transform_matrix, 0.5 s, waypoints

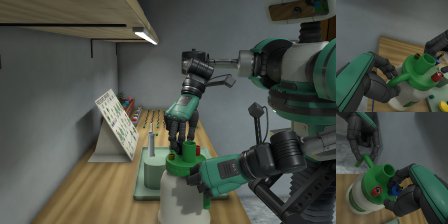R 436 88 221, -2 -2 -100, 70 71 -3, 28, tips 14 27 124, 23 65 124, 7 75 126, -10 42 59, -22 40 53. L 418 211 180, 1 -81 -59, -100 -7 7, 21, tips 15 -29 124, 24 -64 126, 6 -65 125, -10 -41 66, -22 -39 60. Base. Camera 622 859 474, -17 -96 -20, -98 17 1
right matrix: -0.711 0.702 -0.023 0.436 0.703 0.711 -0.020 0.088 0.002 -0.030 -1.000 0.221; gripper: 0.028; thumb: 0.014 0.027 0.124; index: 0.023 0.065 0.124; middle: 0.007 0.075 0.126; ring: -0.010 0.042 0.059; little: -0.022 0.040 0.053
left matrix: 0.095 -0.995 0.013 0.418 -0.588 -0.067 -0.806 0.211 0.803 0.069 -0.592 0.180; gripper: 0.021; thumb: 0.015 -0.029 0.124; index: 0.024 -0.064 0.126; middle: 0.006 -0.065 0.125; ring: -0.010 -0.041 0.066; little: -0.022 -0.039 0.060
base: 0.000 0.000 0.000

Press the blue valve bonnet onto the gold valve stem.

right matrix: -0.711 0.703 -0.024 0.439 0.703 0.710 -0.034 0.085 -0.007 -0.041 -0.999 0.243; gripper: 0.034; thumb: 0.014 0.026 0.124; index: 0.025 0.078 0.126; middle: 0.006 0.069 0.125; ring: -0.010 0.041 0.064; little: -0.022 0.039 0.058
left matrix: 0.096 -0.995 0.012 0.418 -0.588 -0.066 -0.806 0.211 0.803 0.070 -0.592 0.180; gripper: 0.020; index: 0.024 -0.064 0.125
